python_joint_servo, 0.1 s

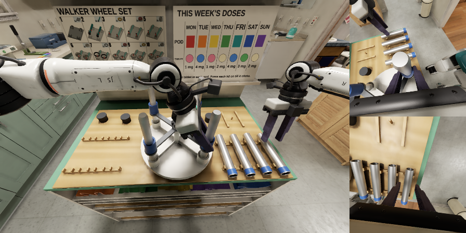R joints 98 61 -105 82 -80 97 21, 437 -416 78, -26 0 -97, 0 -100 0, 50. L joints 98 15 -93 100 -74 58 -17, 378 -124 153, -8 -50 -86, -99 16 0, 36. Torso joints 379. Base. Head -3 44. Camera 152 -4 492, 72 -3 -69, -5 -100 0
right.servo_j([1.716, 1.056, -1.833, 1.431, -1.391, 1.696, 0.359])
right.gripper.move(0.050)
left.servo_j([1.716, 0.259, -1.627, 1.743, -1.285, 1.018, -0.305])
left.gripper.move(0.036)
torso.move(0.379)
base.move(0.000, 0.000, 0.000)
head.move(-0.048, 0.766)

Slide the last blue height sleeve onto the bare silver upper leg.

left.gripper.move(0.053)
head.move(-0.050, 0.763)
